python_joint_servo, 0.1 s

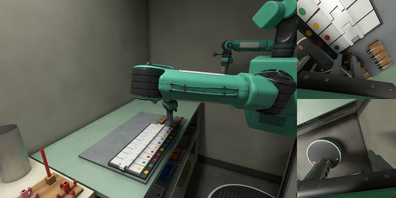R joints 24 111 -7 126 -64 92 -149, 361 -451 267, 0 0 -100, 0 -100 0, 110. L joints 102 43 -110 117 -86 71 -56, 499 154 71, 0 -9 -100, 78 -62 5, 23. Torso joints 554. Base. Camera 84 869 465, 59 -75 -30, -79 -61 -4
right.servo_j([0.413, 1.942, -0.128, 2.199, -1.114, 1.609, -2.607])
right.gripper.move(0.110)
left.servo_j([1.778, 0.750, -1.918, 2.048, -1.500, 1.238, -0.982])
left.gripper.move(0.023)
torso.move(0.554)
base.move(0.000, 0.000, 0.000)

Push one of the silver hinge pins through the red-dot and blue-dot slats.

right.servo_j([0.415, 1.941, -0.133, 2.200, -1.117, 1.607, -2.606])
left.servo_j([1.773, 0.692, -1.911, 2.085, -1.523, 1.268, -1.275])
torso.move(0.556)
